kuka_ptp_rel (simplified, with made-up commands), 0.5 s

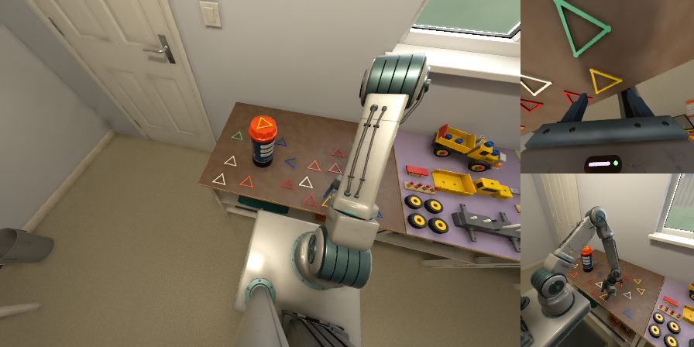R joints -1 49 -25 129 39 37 -28, 331 -91 787, -34 19 -92, -50 -87 0, 73. Torso joints 544. Base. Camera -13 166 1538, 47 12 -87, 24 -97 0

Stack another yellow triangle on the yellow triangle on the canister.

PTP_REL {A1 1.64, A2 2.57, A3 1.74, A4 -1.01, A5 1.34, A6 -1.52, A7 -1.03}
